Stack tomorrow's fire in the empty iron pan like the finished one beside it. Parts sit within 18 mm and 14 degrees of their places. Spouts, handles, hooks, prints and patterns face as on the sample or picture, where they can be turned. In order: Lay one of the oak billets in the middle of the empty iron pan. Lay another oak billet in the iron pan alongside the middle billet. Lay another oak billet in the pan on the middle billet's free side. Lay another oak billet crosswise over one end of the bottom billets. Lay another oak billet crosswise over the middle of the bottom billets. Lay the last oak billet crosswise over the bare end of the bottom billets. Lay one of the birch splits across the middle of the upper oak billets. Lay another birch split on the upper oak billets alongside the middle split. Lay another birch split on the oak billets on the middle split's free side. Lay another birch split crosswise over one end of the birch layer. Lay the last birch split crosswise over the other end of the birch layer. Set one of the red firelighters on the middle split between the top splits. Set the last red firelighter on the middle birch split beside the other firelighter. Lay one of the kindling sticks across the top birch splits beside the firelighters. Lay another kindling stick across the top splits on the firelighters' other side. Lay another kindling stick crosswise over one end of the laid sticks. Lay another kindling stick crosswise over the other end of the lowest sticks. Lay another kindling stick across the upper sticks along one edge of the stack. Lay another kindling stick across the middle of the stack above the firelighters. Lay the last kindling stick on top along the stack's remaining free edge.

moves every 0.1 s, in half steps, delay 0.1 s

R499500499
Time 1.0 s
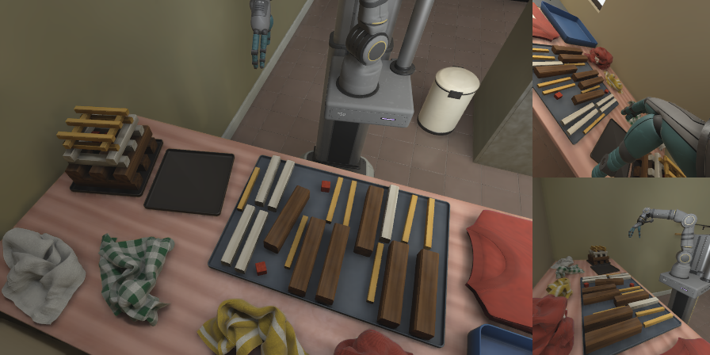C552 R497614435500600500479500402081t513490603i518589604m503590605e570582490

B504500498
B516499492
B531497484
B545495477
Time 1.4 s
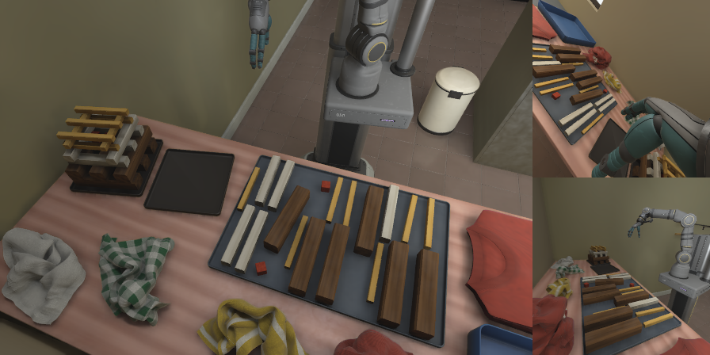C552 R495614433500600499478499403081t513490603i518589604m503590605e570582488

B554494472
B559494470
B558494470
B552495473
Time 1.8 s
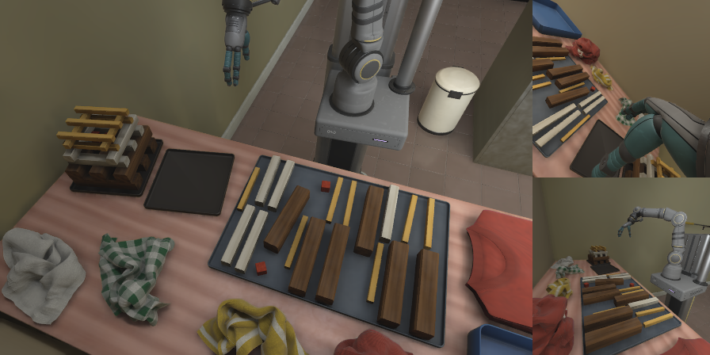C552 R481614417500600500470500405081t513490603i518589604m503590605e561582469

B541496478
B527497486
hold
hold
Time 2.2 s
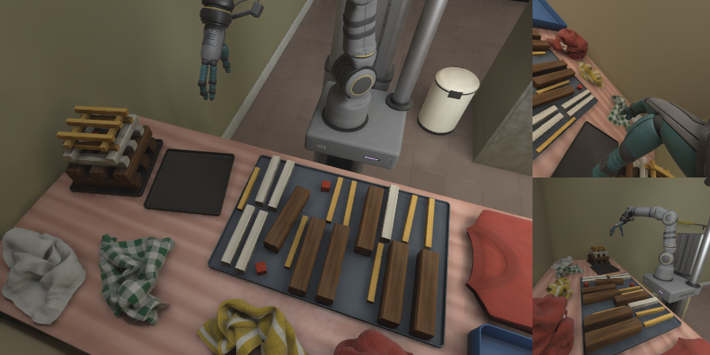C552 R471615408500600500465500406081t513490603i518589604m503590605e553582453

hold
hold
hold
hold
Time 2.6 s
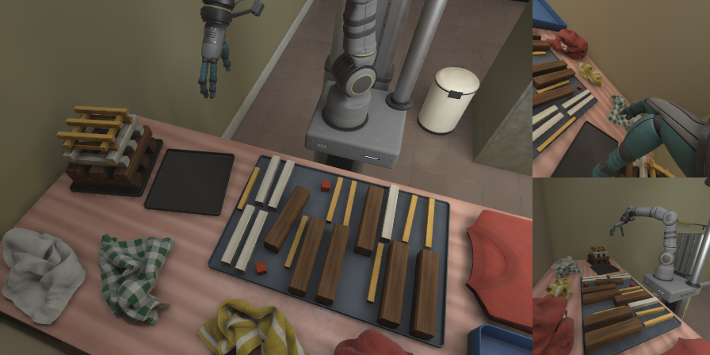C552 R472614409500600500465500406081t513490603i518589604m503590605e553582453

hold
R504498488500498500500t500502501i500498501m500497500
R509500472500494500500t500508501i500492501m500492500
R519508442500488500500t500511501i500489501m500488500
R527518415500482500500t500512500i500488500m500488500
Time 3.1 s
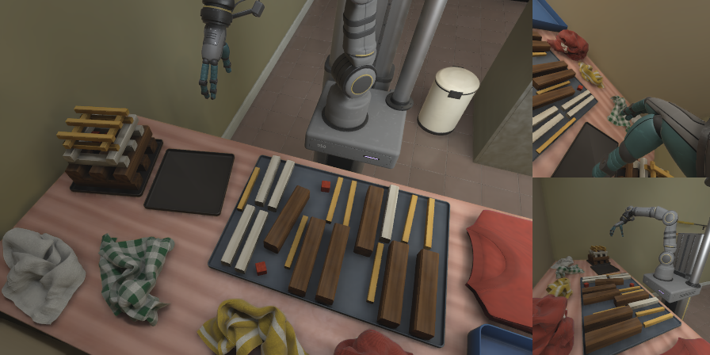C552 R473614407500600500466500406081t513492604i518586605m503586605e553582452

R538530391500476500500t500504500i500499500m500499500
R545536378500474500500t500511500i500494500m500497500
R551542373500470500500t500504500i500498500
R554542373500470500500i500497500m500495500
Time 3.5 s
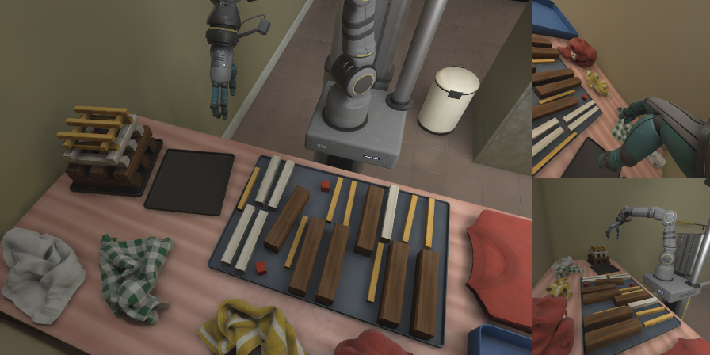C552 R478618391500600500478500403062t513503605i518577606m503578605e551582450

R559544374500468500500t500504500i500499500m500498500
R562544376498468499500t501518498i500489499m500495499
R565544378498468499500t500499500i500499500m500498500
R568546381498466499500i500501500
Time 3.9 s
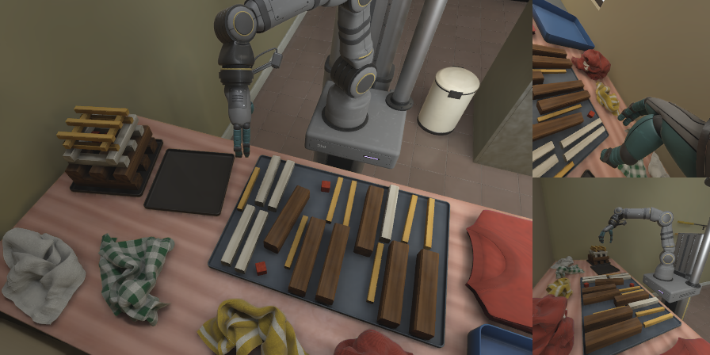C552 R488626370500600501496501400048t513512604i518571605m503574605e546584445

R571546383499466502500
R576548387499464502500
R582548392497464500500
R586548397498462499500
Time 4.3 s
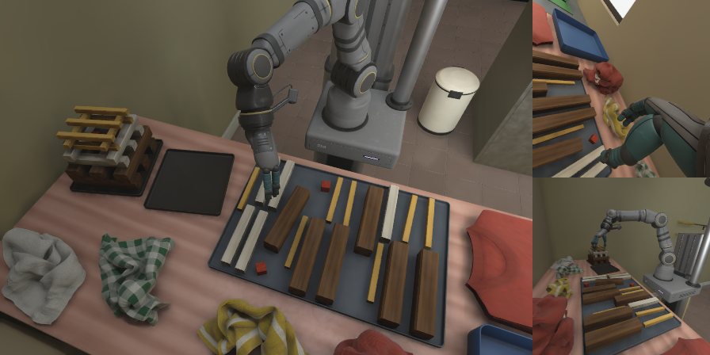C552 R500634350500600501516501401052t513507605i518572606m503572605e541587436

R591548401498462499500
R594550406500460500500
R599550412500460500500
R605550419498458499500
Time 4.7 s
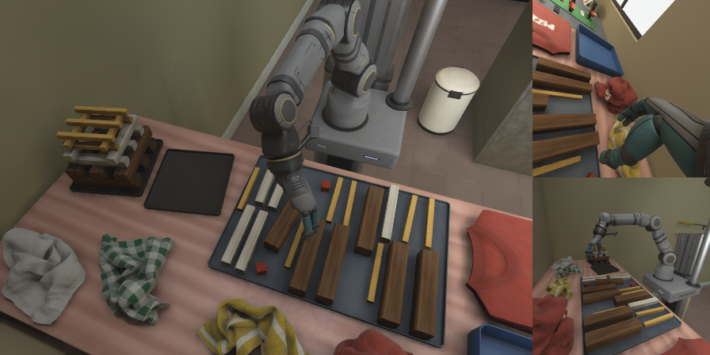C552 R515642332500600501538501407053t513507605i518572606m503572605e537593425

R611550426498458499500
R617550436498458499500
R622550445500456500500
R625550455499456502500
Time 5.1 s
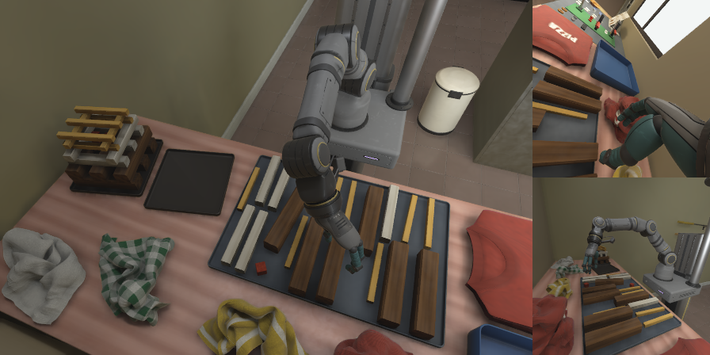C552 R534651319500600501560500420053t513507605i518572606m503572605e537601413

R629548463497456500500
R632546472498456499500
R633544483498456499500
R633542493500458500500
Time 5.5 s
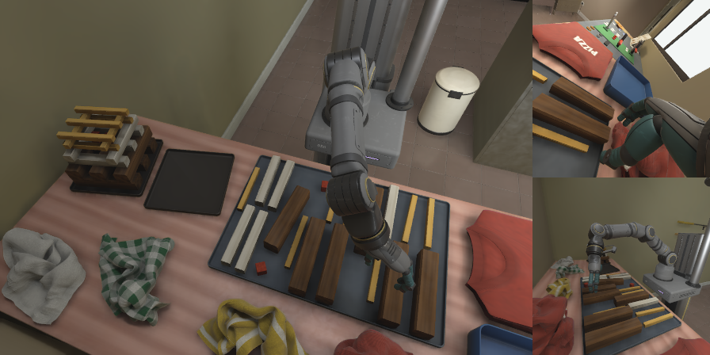C552 R556659312500600500578500438053t513507605i518572606m503572605e542610404

R626538503500462500500
R612534508500466500500
R582530507500474500500
R552524507500484497500
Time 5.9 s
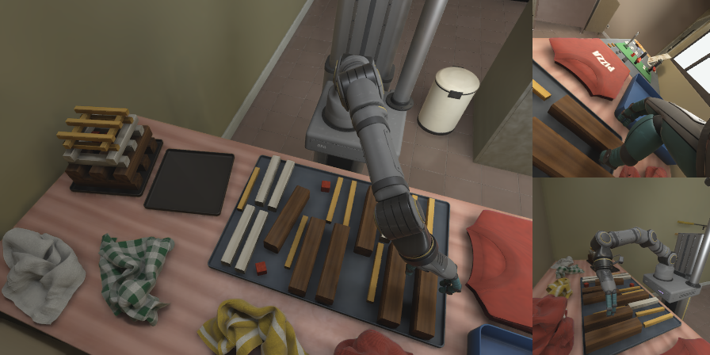C552 R578666312499600500591501458053t513507605i518572606m503572605e549616398

R526514505500492497500
hold
hold
R497500500500500500500
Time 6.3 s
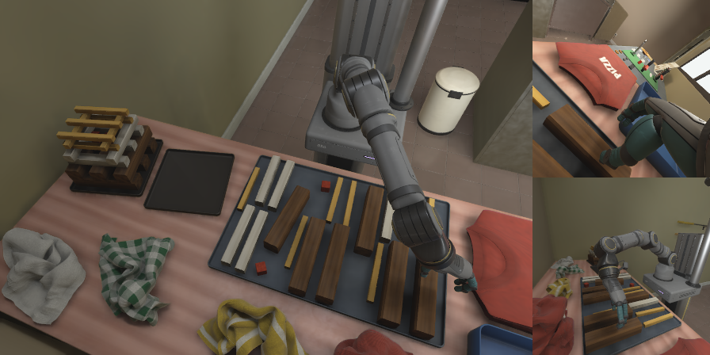C552 R585670313500600500594500465053t513507605i518572606m503572605e551618397

hold
hold
R497508500
R497522498
R497546498
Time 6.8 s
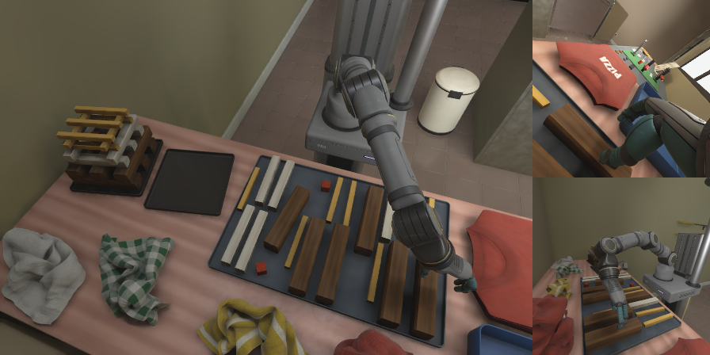C552 R585671312500600500594500465053t513507605i518572606m503572605e551618396

R495564496
R496570499
R497566500
R499550502
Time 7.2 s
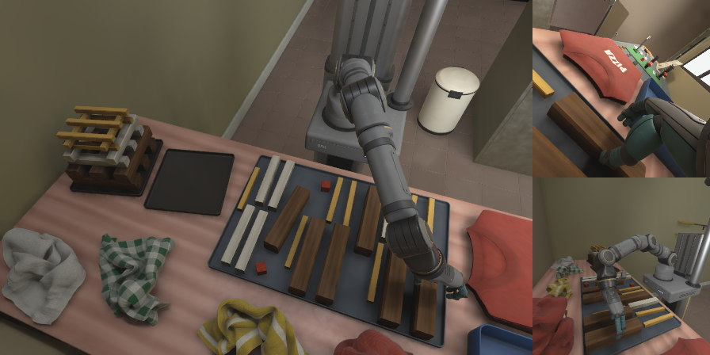C552 R584681312500600500594500465053t513507605i518572606m503572605e551621395

R500534500t500503500i500498500m500497500
R500518500t500508500i500492500m500492500
Rt500501500i500499500m500498500
Rt500510499i500495499m500498499
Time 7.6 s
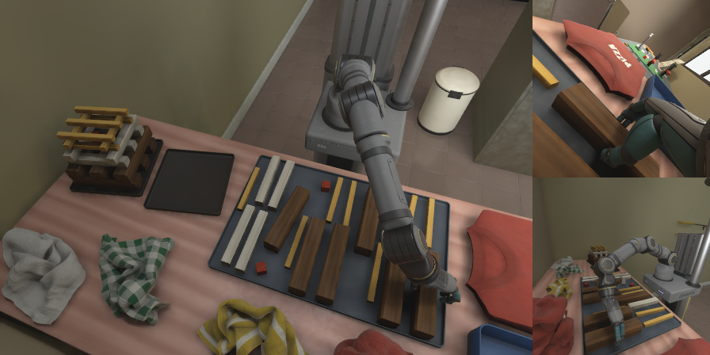C552 R584687312500600500594500465045t513510605i518568606m504568605e550623394

Rt501522496i500488498m500495499
Rt503537488i499476494m500487497
Rt504535487i499476494m500487497
Rt504536486i499474492m500485496
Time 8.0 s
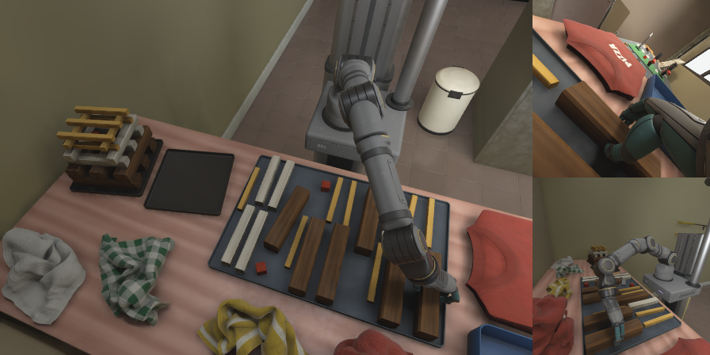C552 R584687312500600500594500465036t513517604i517565605m503566605e550623394

Ri500473492
Rt504534487i500475493
Rt503531489i500478495m501488497
Rt502527491i499482496m501490498
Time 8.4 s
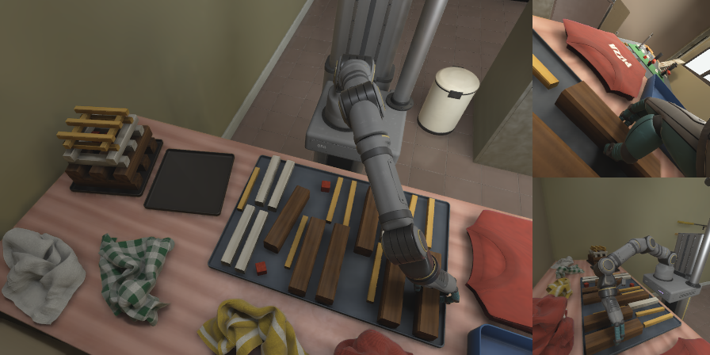C552 R585687312500600500594500465036t513516604i518565605m504565605e550623394

Rt502523493i499484496m500491498
R496498502t502520495i499486498m500492499
Rt502518496i500487498m500493499
hold
Rt501517497i500488498
Rm500494499
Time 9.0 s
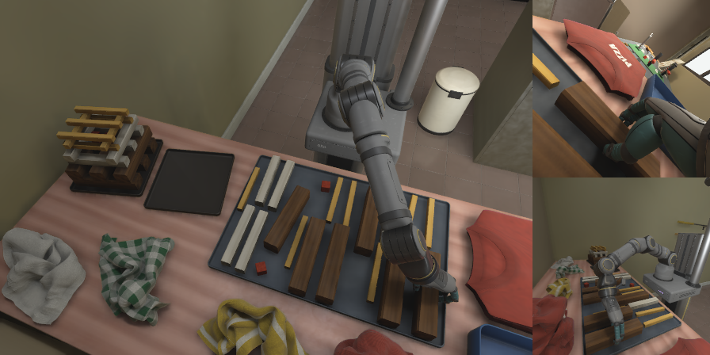C552 R584687312500600500594500465037t513515604i518564605m504565605e550623394

Rt501520495i499487497m500494498
Rt501522494m500493498
R497492500t502522494i499486497
R497480500t502525493i500484496m500492498
R496456502t502527492i500483496m500491498
R494428505500502500500
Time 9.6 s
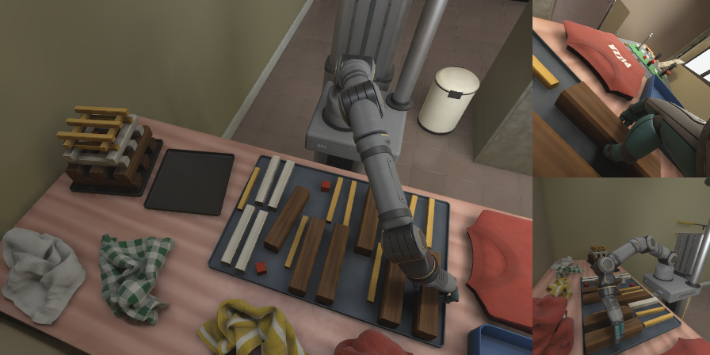C552 R584686312500600500594500465037t513516604i518564605m503565605e550623394

R478406516500506500500t502526492
R453400529500514500500t502525493i499484496
R421412548500520500500t502524494m500492498
R397434562500526500500t502523494i499485497
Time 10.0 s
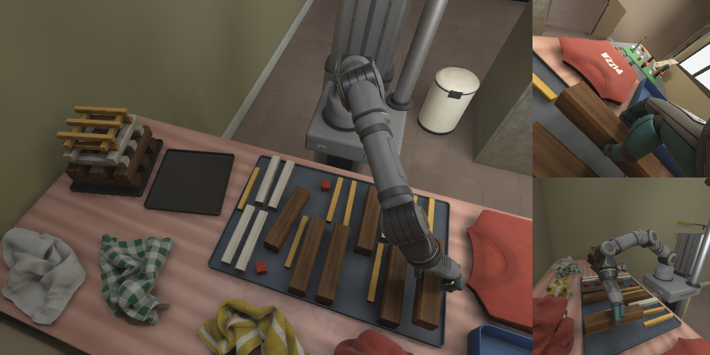C552 R580671315500600500592500461037t512516604i518564605m503565605e548615398

R384460573500530500500t502522494i500486497
R379478576500532500500t502521495i500487497m501493498
R376490577502534501500t502520495
R375496575502534501500
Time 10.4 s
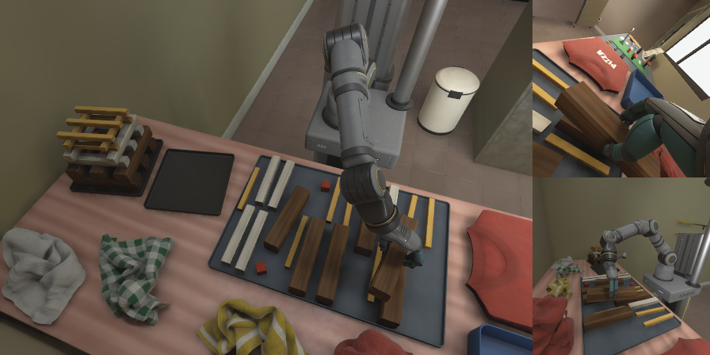C552 R560664327500600499584500445037t513516604i518564605m504565605e541600413

R375500575502534501500m500493498
R375504575500534500500t502522494i499486497m500492498
R375506575501532498500t502523494i499485497
R375506575501532498500t502524494i499484497
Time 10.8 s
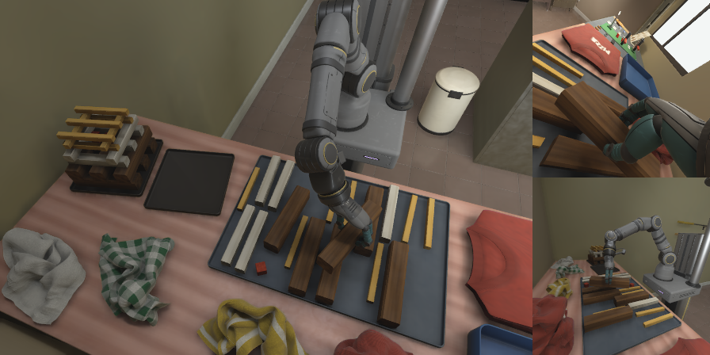C552 R539665339500600499571500429037t513516604i517564605m504565605e538592426

R375508575502532501500t502524493m500491498
R376508577502534501500
R376510577502534501500
R377510575500534500500t502523494m500492498
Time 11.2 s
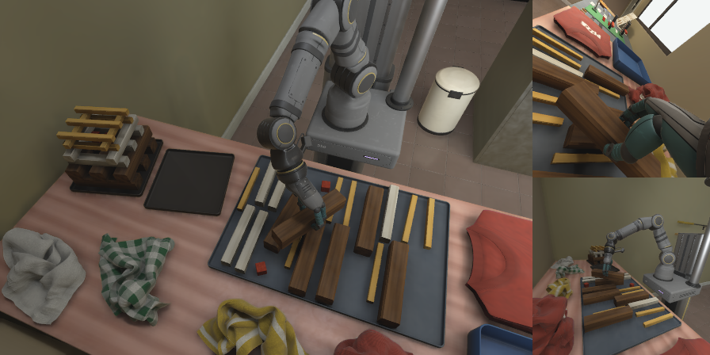C552 R518666352500600500555500417037t513516604i517565605m503565605e536589434

R376512574500532500500
R375512575500534500500
R375514575502534501500
R376512577502534501500t501522494i500485497
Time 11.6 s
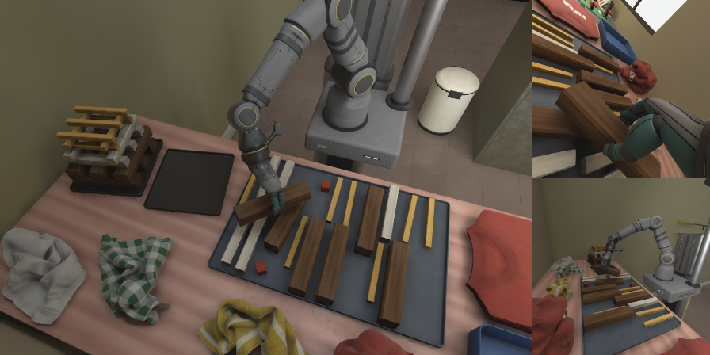C552 R497668365500600500538499407037t513516604i517565605m503565605e533589439

R377514575502532501500t501521495
R377514575500532500500
R377516575500534500500i500486497
R377518575500534500500
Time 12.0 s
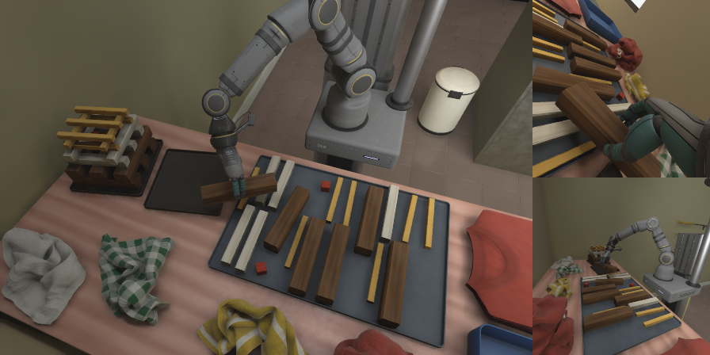C552 R476671378500600500519500402037t513515604i517564605m503565605e528591442

R377520575500534500500
R379522573500534500500
R384526570502532501500
R392532566502530501500t501523494i500485497
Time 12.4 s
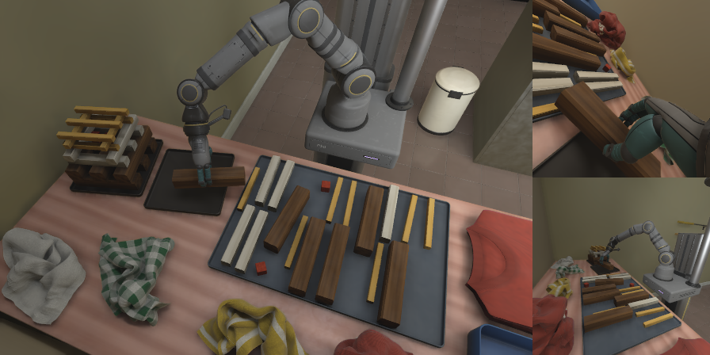C552 R455675390501600500499500400037t513515605i518564605m503565605e519597444

R412536553502524501500
R441538535499516502500
R467530520
R487518507
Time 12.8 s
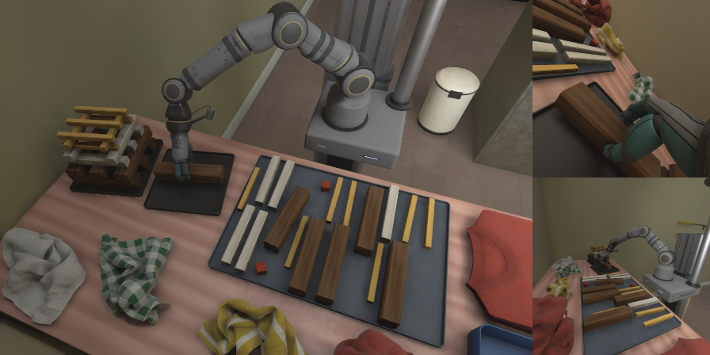C552 R441681399500600500486500401037t512515604i518564605m503565605e511605446

hold
hold
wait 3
R501498498
R504498498
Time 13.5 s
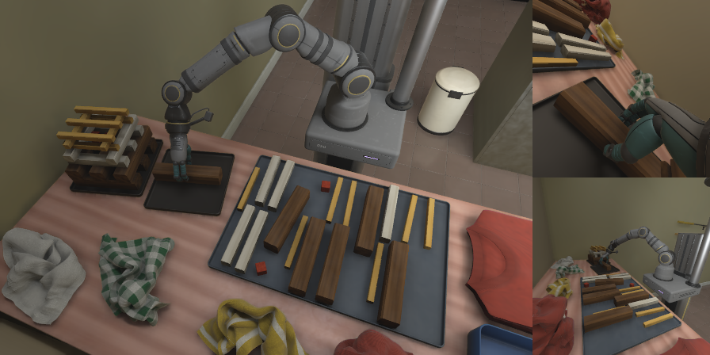C552 R440683400500600500486500401037t512515604i518564605m503565605e510606446

hold
hold
hold
hold
R500508500500502500500
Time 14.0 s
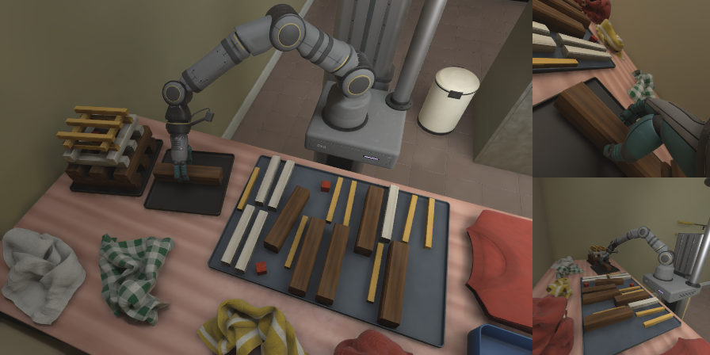C552 R440683399500600500486500401037t512515604i518564605m503565605e510606446

R500518500
R500524500
R500524500t502517496i499489498m500494498
Rt501506499i500496499m500498499
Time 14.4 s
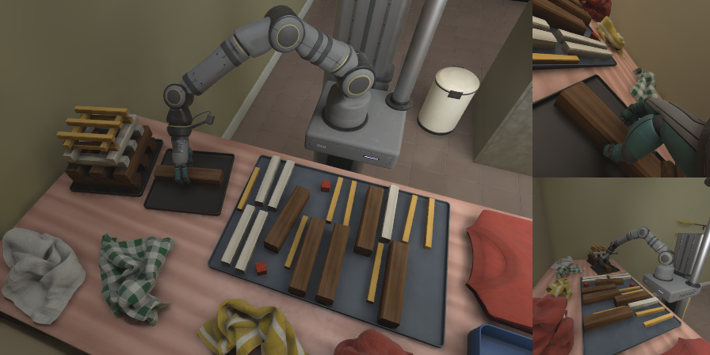C552 R440686400500600500485500401037t512515604i518564605m503565605e509607446

Rt500499500i500501500m500501500
R500500500t500499500i500501500m500501500
Rt500498500i500502500m500502500
Rt500498500i500502500m500502500
Rt500493500i500506500m500505500
Rm500505500
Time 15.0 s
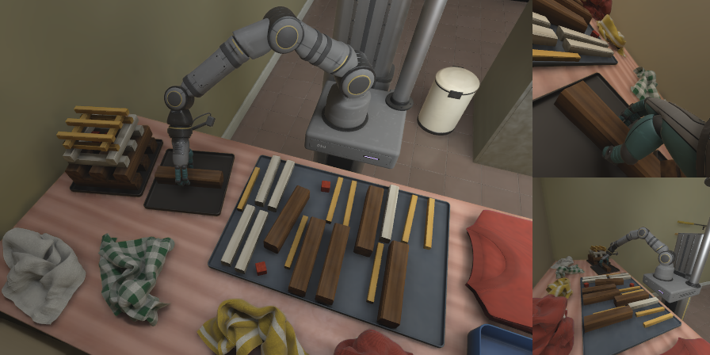C552 R440687400500600500485500401043t512512604i518567605m503568605e509607446

Ri500503500m500503500
Rt500498500
R500490500
R501476498
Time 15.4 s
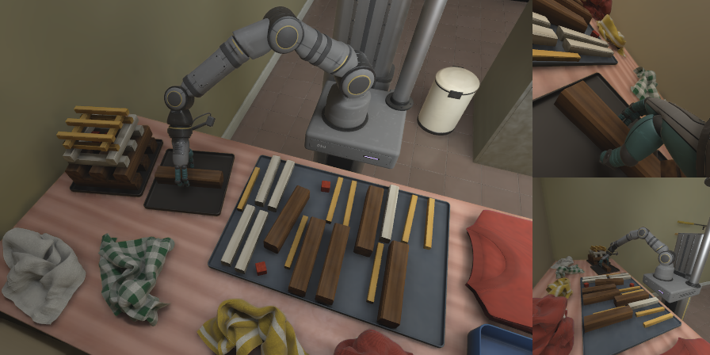C552 R440687400500600500485500401053t512506605i518572605m503572605e509607446

R508448493500498500500t501501500
R518420486500494500500t501500500
R545412471500486500500
R576422453500478500500
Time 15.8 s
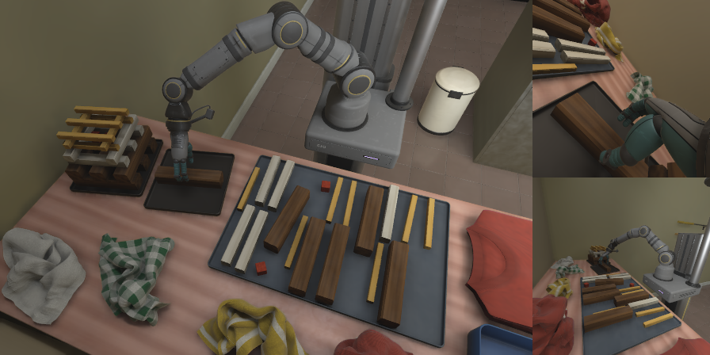C552 R441678398500600500487500401053t513507605i518572605m503572605e511604446

R601444436501470498500
R616464427501466498500
R621480424501462498500
R624490423500462500500
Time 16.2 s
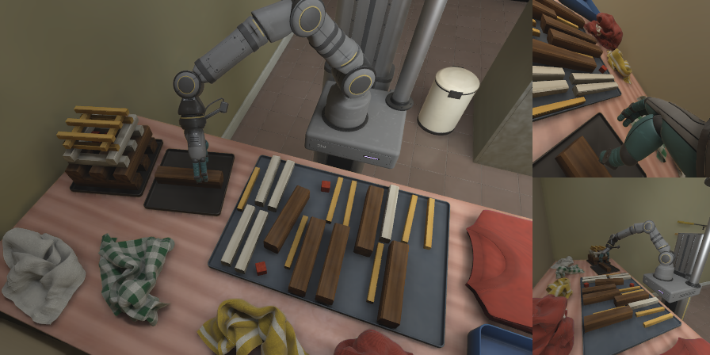C552 R458669388500600500504500400053t513506605i518572605m503572605e520596445

R624496423500462500500
R625498422500462500500
R622500422500462500500
R622502422500462500500
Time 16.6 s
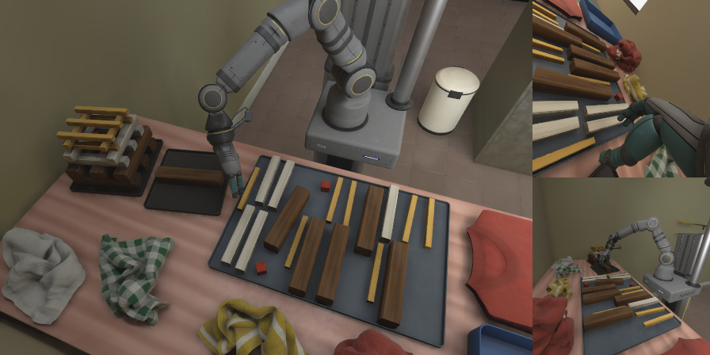C552 R479668375499600500526500403053t513506605i518572605m503572605e527591442

R622504422501462498500
R624504423501462498500
R623506425500462497500
R623506425498464499500
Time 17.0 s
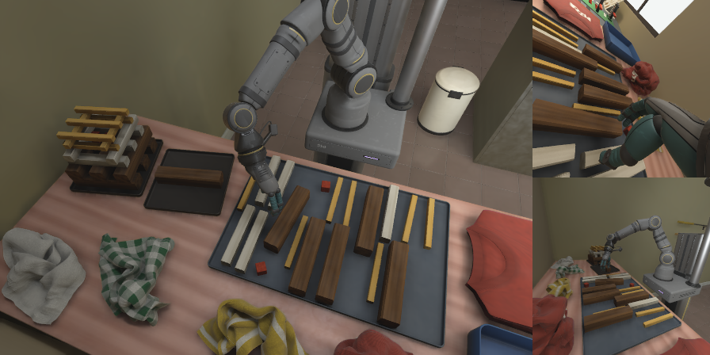C552 R500669362500600501547501412053t513506605i518572605m503572605e532590438

R622506422498464499500
R622506422500462500500
R622508422500462500500
R623508425500462500500
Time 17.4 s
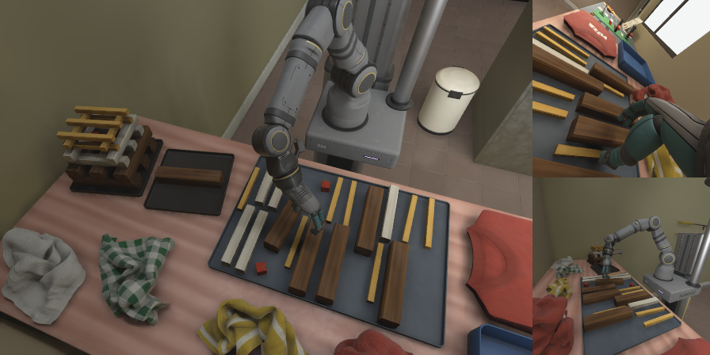C552 R521670349500600500565500424053t513506605i518572605m503572605e533592432

R623508425498464499500
R623508425498464499500
R622510422498464499500
R622512422500462500500
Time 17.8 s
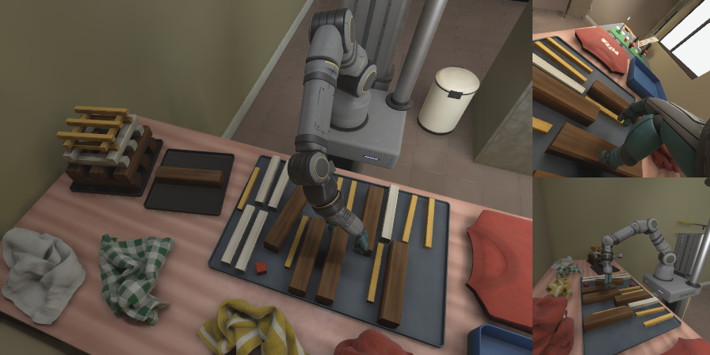C552 R542671336500600500580500440053t513506605i518572605m503572605e534596422

R619514427500464500500
R611516431500466500500
R590518445498474499500
R566520460498480499500
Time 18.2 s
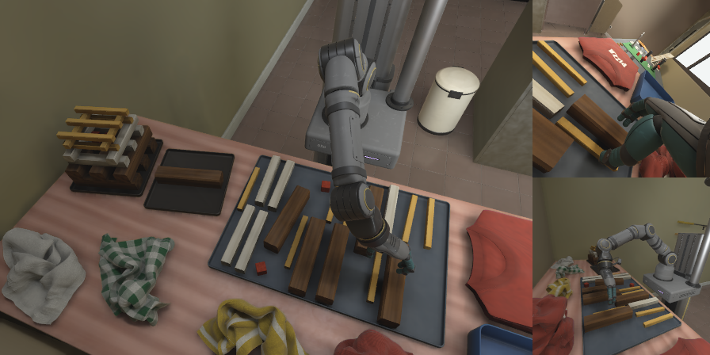C552 R562674323500600501591501458053t513506605i518572605m503572605e538606408

R538516476
hold
hold
hold
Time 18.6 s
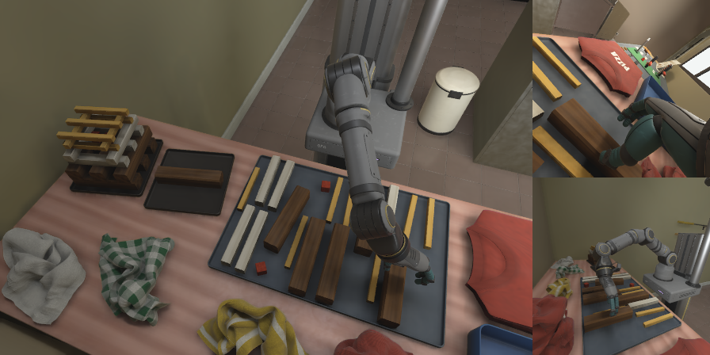C552 R569676319500600500594500465053t513506605i518572605m503572605e542613402

hold
hold
hold
R496500502500498500500
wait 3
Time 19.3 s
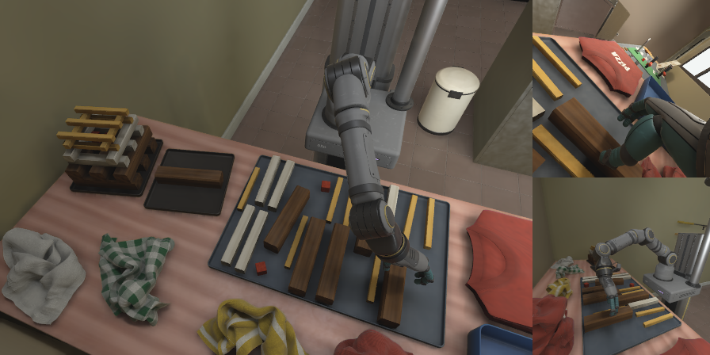C552 R569677319500600500594500465053t513506605i518572605m503572605e542613402

R497508498
R495520494
R495538494
R498550496
R498546499
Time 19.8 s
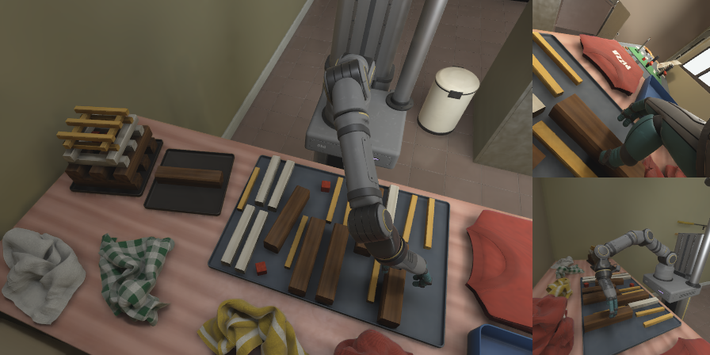C552 R568680318500600500594500465053t513506605i518572605m503572605e541615401

R500534500t500503500i500497500m500497500
R497520500t500508500i500491500m500492500
Rt500504500i500498500m500499500
Rt501516498i500490499m500495499
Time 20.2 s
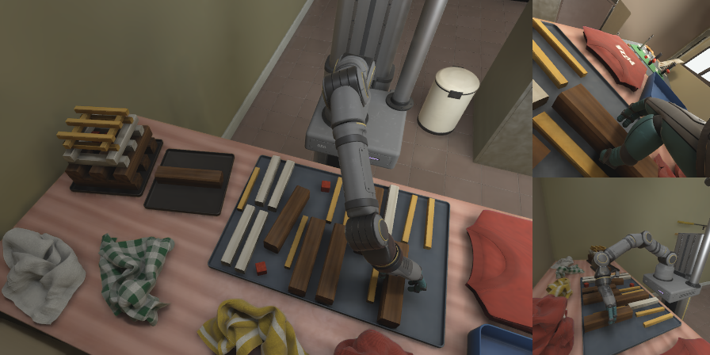C552 R568686318500600500594500465047t513509605i518568605m503569605e541617399

R500500500t502528493i499484497m500492498
Rt503537487i499476494m500486497
Ri499475493
Rt503536486i499473492m501486497
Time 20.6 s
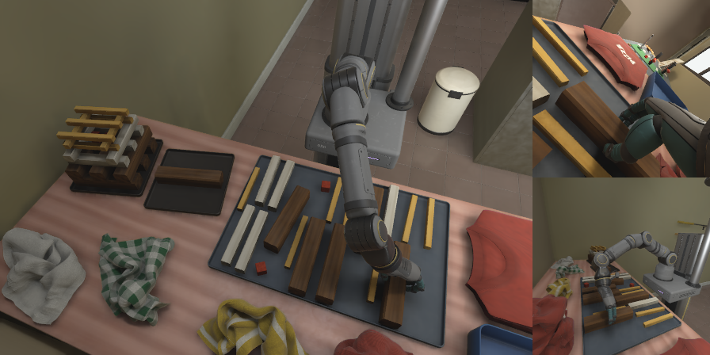C552 R568687318500600500594500465036t513516604i518565605m503565605e541618399

Rt503535486
Rt503532489i500477494m501488497
Rt502528491i501481495m500490497
R499494502t501521494i501485497m500492498
R499482502t500518496i500487498m500494499
R495458504500502500500t500515497i499489498
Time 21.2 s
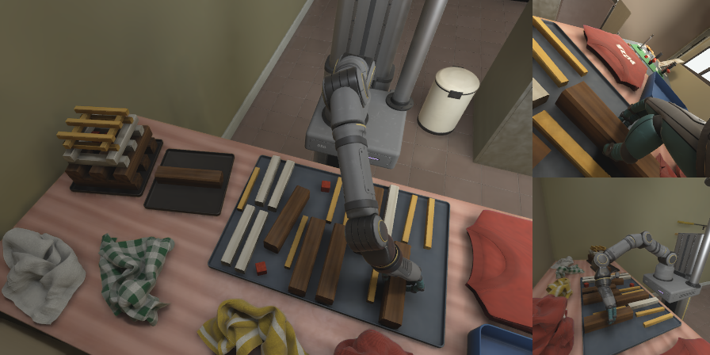C552 R568687318500600500594500465036t513515604i518564605m503564605e541617399

R489430504t500514497i499490498m500495499
R468412516500510500500
R436412532500518500500t501519496i500487498m501494499
R405426548500528500500t502526493i500483496m501491498
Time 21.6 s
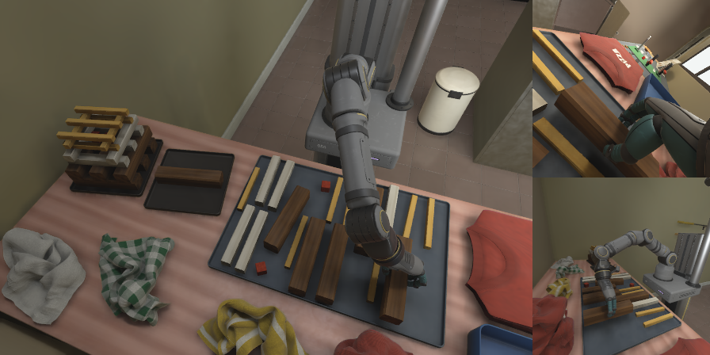C552 R566678319500600500593500463037t513515604i517564605m503565605e541613402

R385446558500534500500t503529491i500480495m501490497
R376466564500536500500m500490497
R372478563500538500500t503528492i499481495
R370486565500538500500t503527492i499482495
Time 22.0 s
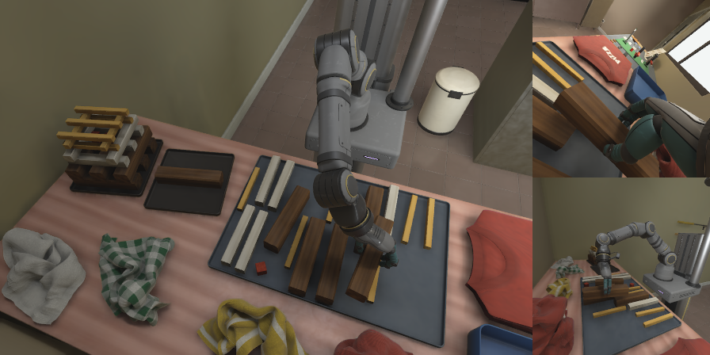C552 R549667327500600500585500447036t513515604i519564605m504564605e536602414

R369490563500538500500t502525493i499483496m500491498
R367494565500538500500t502523494i499485497m500492498
R367496565503540500500t502521495i499486497m500493498
R369498566503540500500t502520495i499487497
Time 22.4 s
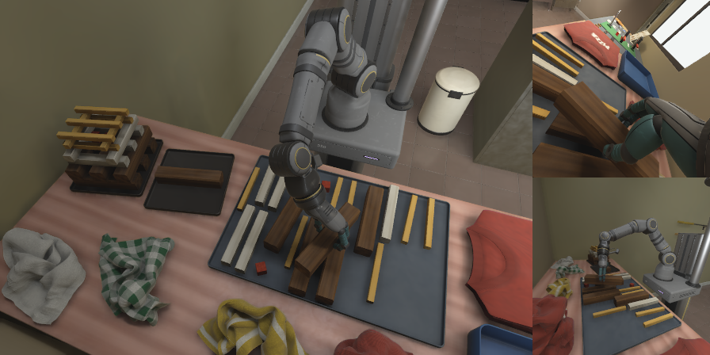C552 R527666338500600499571500429037t513515604i518564605m503564605e532596425

R370500565502538501500m500494498
R370502565500538500500t501519496
R369502563500538500500t501520495
R369504563500540500500t502522495i500485497m500493499
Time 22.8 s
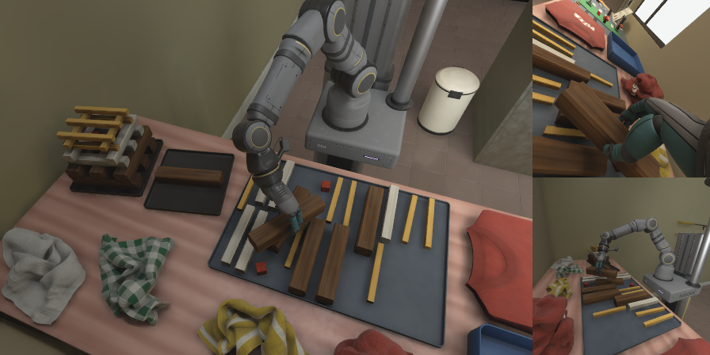C552 R505666349500600500553500415037t513515604i518564605m503564605e529594432

R369506563500540500500t502523494m500492498
R370508565500538500500t502525493i499484496
R370508565502538501500t502524494
R370512565502538501500
